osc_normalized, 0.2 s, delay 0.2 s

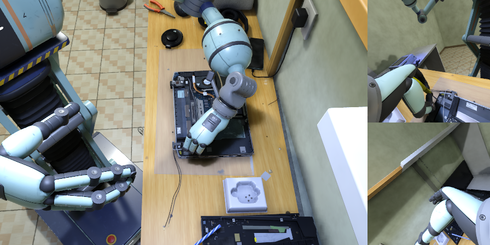R 506 -37 492, 7 94 -32, 99 -10 -8, 96, tips 15 -12 123, 21 106 124, 4 106 125, -13 107 122. L 454 223 75, -17 -14 -98, -9 99 -12, 3, tips 17 -32 106, 18 -56 108, 6 -43 74, -10 -40 66. Camera 707 -103 814, -36 41 -84, 74 67 1

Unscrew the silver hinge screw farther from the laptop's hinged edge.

[0.000, 0.000, 0.000, 0.000, 0.000, 0.000, -1.00, 0.000, 0.000, 0.000, 0.000, 0.000, 0.000, 0.000, 0.000, 0.000, 0.000, 0.000, 0.000, -0.003, -0.002, -0.007, 0.000, 0.000, 0.000, 1.00, -0.001, -0.007, -0.001, 0.000, 0.013, -0.003, 0.000, -0.001, -0.013, 0.000, 0.000, -0.014]
